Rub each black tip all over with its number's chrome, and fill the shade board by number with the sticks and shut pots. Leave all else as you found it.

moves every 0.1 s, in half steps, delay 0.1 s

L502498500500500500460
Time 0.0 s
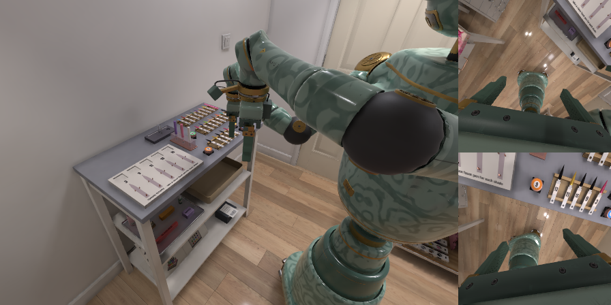C536 R507615452500600501511499599110e557589408 L513579370500600500511500599110e544530304

L510508485500500502460
R502498500 L523524459500502504460
L537538437501504506485
L542542429501504508500
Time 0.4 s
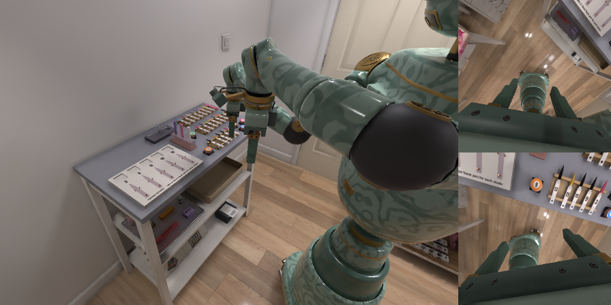C536 R507615452501600501511499599110e557589408 L516583364498600500512500599060e545531299

L544544427501504508500
L546544426501504508500
L546546426501502506500
L546546424501502506500
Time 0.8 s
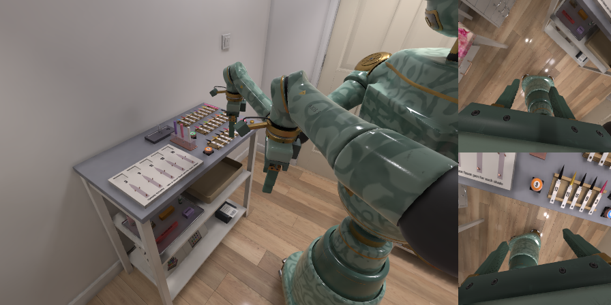C536 R507615452501600501511499599110e557589408 L526593348491600502515500599060e550537280

L546546426501504508500e547546420
L544544427501504508500e555544421
L541540433501502506500
L534534446500502504500
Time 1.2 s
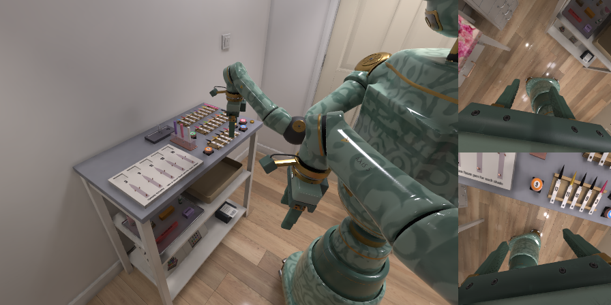C536 R507615452501600501511499599110e557589408 L535603332485599503517500598060e561545262

L522522465500502504500
L510510485
hold
hold
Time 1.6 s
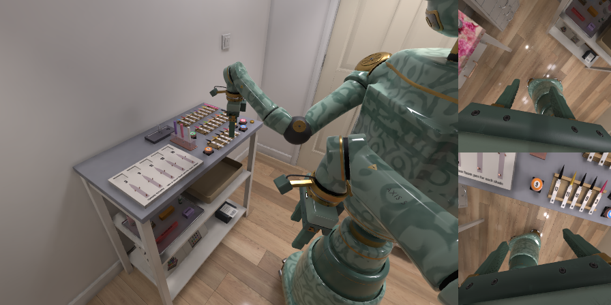C536 R507615452501600501511499599110e557589408 L539607326482598504518499598060e569549254

hold
R502500502
R505498507504498498500
R508498515509494495500
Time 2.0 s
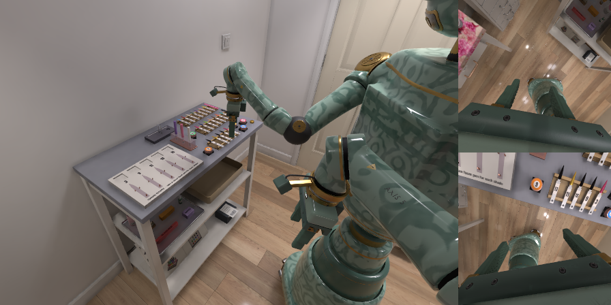C536 R507615452501600501511499599110e557589408 L539607326483598504518500598060e569549254

R511496527515490494500
R516492536523488489500
R522488548528484485500e504516516
R527480557534480480500e506520519
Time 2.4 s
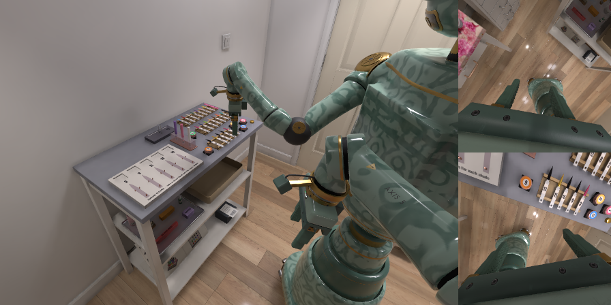C536 R510614459507599515503485599110e557591409 L539607326483598504518500598060e569549254

R531474563539478475500e508522521
R534462569545474471500e510524521
R536450570550472462500e511526525
R536434568553472456500e513528529
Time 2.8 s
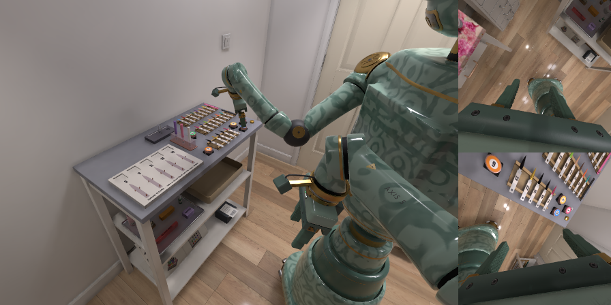C536 R517607473520586546480458588110e559595413 L539607326483598504518500598060e569549254

R535420560559472449500e516530530
R532406549562474441500e520534532
R526390531565476432500e522534536
R519376508570482426500e527536539
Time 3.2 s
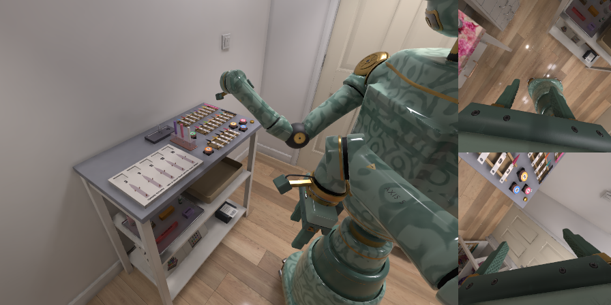C536 R524589484535546582442442557110e562602420 L539607326483598504518500598060e569549254

R514370478575488417500e533540543
R512372442580498408500e544544549
R515386404587516399500e557550562
R527414368596538402500e573552578
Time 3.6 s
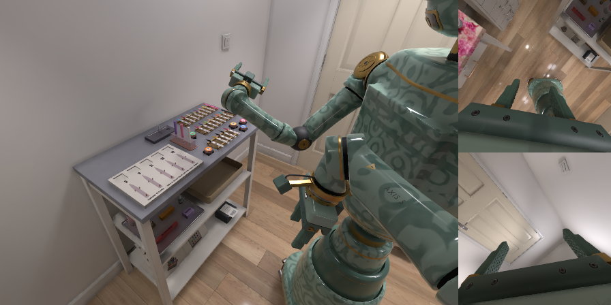C536 R526561476536471589409469526110e569610429 L539607326483598504518500598060e569549254

R541444352602556422500e579546596
R553458363603558452500e572526615
R557462397597548485500e550500621
R557462417595536505500e535476627
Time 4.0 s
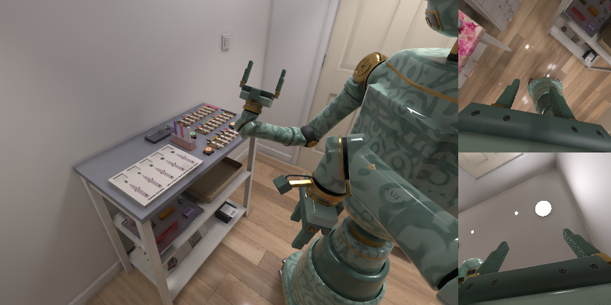C536 R535549447530409529414488549110e584619448 L539607326483598504518500598060e569549254

R554472423594530513500
R549490422596528515500
R533510420596528511500
R491518423582530495500
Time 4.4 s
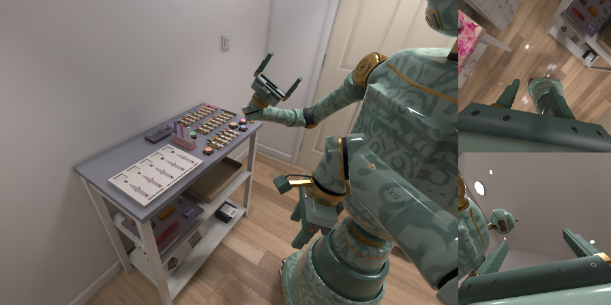C536 R546546430535416458427447544110e591611474 L539607326483598504518500598060e569549254

R438510435555530474500e503446562
R400502453529528454500e490462533
R382502467513526442500e486476516
R372510476509526437500e485482510
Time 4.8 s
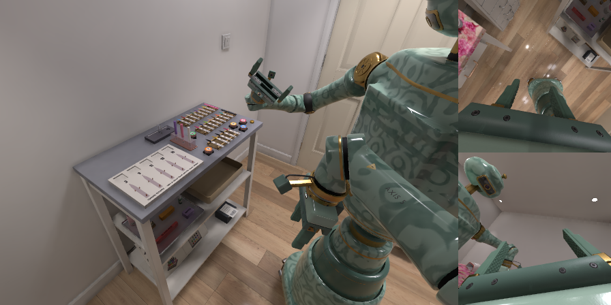C536 R531549417506432427423450540110e592600488 L539607326483598504518500598060e569549254

R374522486506526433500e485482510
R376538492506526429500e487482510
R383556497506526429500e489482509
R390570507508526427500
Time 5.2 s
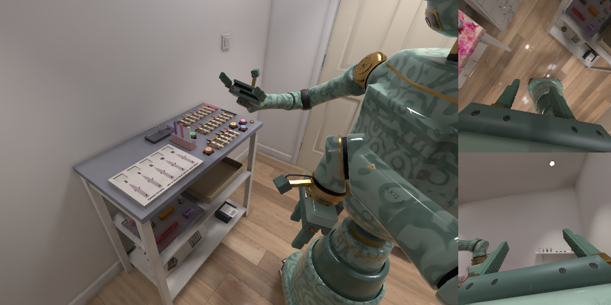C536 R504556414461445426416488553110e588597490 L539607326483598504518500598060e568549254

R403582513508526427500
R417590514506526427500
R436588507504522429500
R461574492504516431500
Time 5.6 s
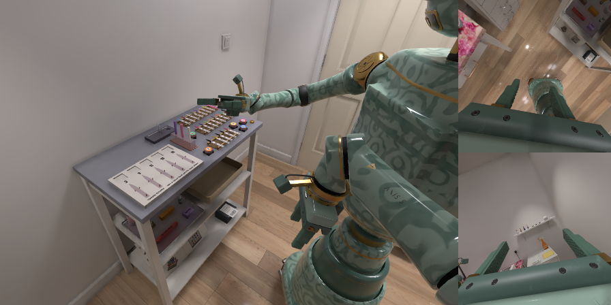C536 R485574416427478435431526568110e585593491 L539607326483598504518500598060e568549254

R487556471505510435500e468464506
R515540454507502441500e466462502
R536536446512496442500e464454502
R553536450516494444500e464448504
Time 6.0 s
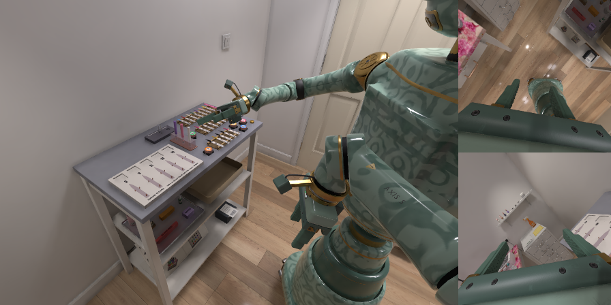C536 R484586409423517439453550573110e579586492 L539607326483598504518500598060e568549254

R564540460520494447500e468448504
R573544473527494451500e472448503
R577544487529494454500e476450503
R581542501531494458500e478452501
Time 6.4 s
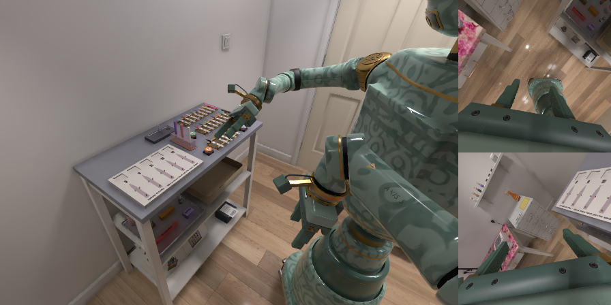C536 R498595401438553442471552580110e573576492 L539607326483598504518500598060e569549254

R580538513534496462500e482454502
R579532523534496466500e486456502
R576526532535494470500e488458499
R571522536535494474500e490460501
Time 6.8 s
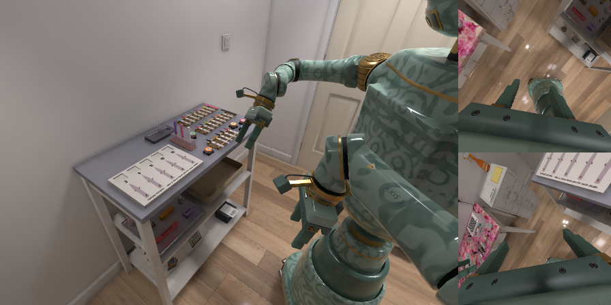C536 R515603405458580457481538590110e569566493 L539607326483598504518500598060e568549254

R565518539533496476500e490464497
R557512540530496480500e494468499
R551508538528496483500
R545504537524496485500
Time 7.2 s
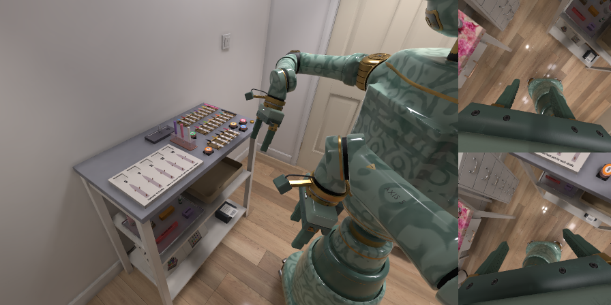C536 R528607413472593477482519597110e568558494 L539607326483598504518500598060e568549254

R536502534523496487500
R529500529519498490500
R523498524515498492500
R518498518511498495500
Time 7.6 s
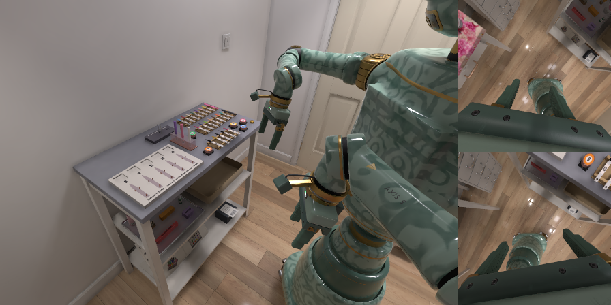C536 R536607420481598491481505598110e568554494 L539607326483598504518500598060e569549254

R514498513510498497500
R507498507
hold
hold
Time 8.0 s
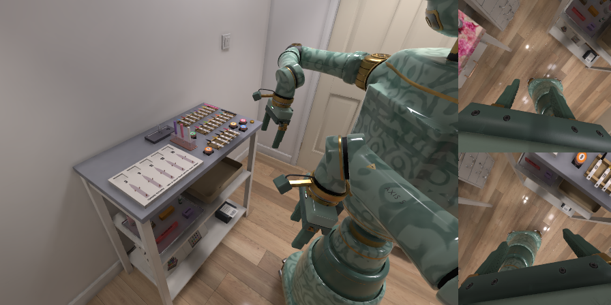C536 R538607423483598497480500598110e568552494 L539607326483598504518500598060e569549254

hold
L500498500
R502498500
Re498500500 Le498504500
Re496504500 L502498500e496508500
Le498510498
Re496508500 Le496508500
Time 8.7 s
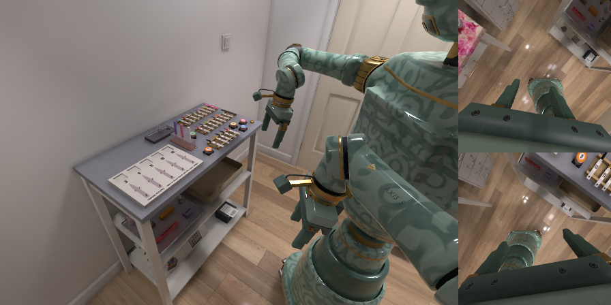C536 R538607423483598497480500598110e567552494 L539607326483598504518500598060e568550254

R500496500e496510500 Le494508501
Re494514501 Le494512501
Re494514501 Le494512499
Re492514501 L500498500e494514501
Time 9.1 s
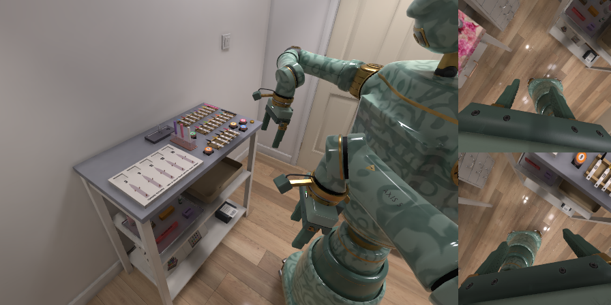C536 R538607423483598496480500598110e566555494 L539607326483598504518500598060e567552254

R502498500e492514501 Le494516501
Re492516501 Le492516501
Re492516499 L500498500e492516501
Re492516499 Le492518501
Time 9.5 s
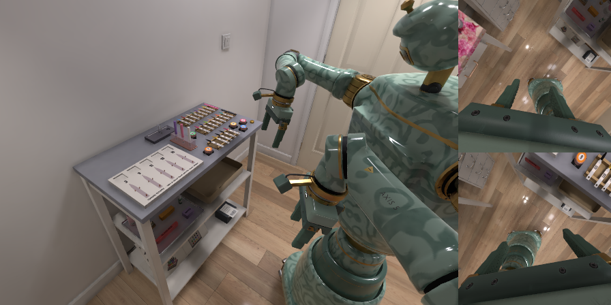C536 R538607423483598496480500598110e565558495 L539607326483598504518500598060e566556254

Re492516499 Le492516501
Re492516499 Le492516501
Re492516499 Le494516503
Re492516499 Le494518501
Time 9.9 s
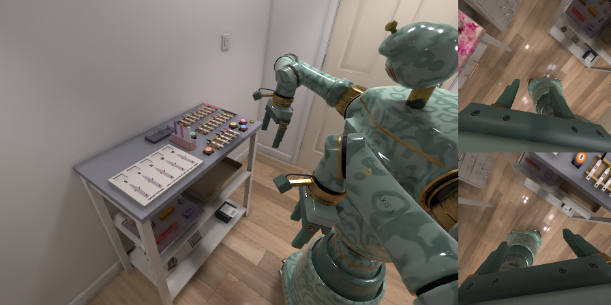C536 R538607423483598496480500598110e563562495 L539606326483598504518500598060e565560253

Re494518497 Le492518503
Re492516497 Le494518501
Re492516497 L500500500e493518505
Re494514497 Le494514503
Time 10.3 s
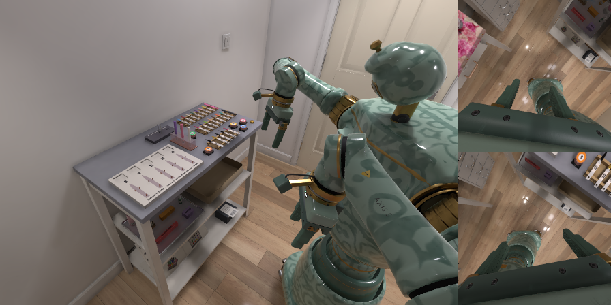C536 R538607423483598497480500598110e562565494 L539607326483598504519500598060e563563254

Re494512499 L500500500e496512504
R502500500e496512498 Le494512503
Re496512498 Le494512503
R500502500e496510498 Le496508502
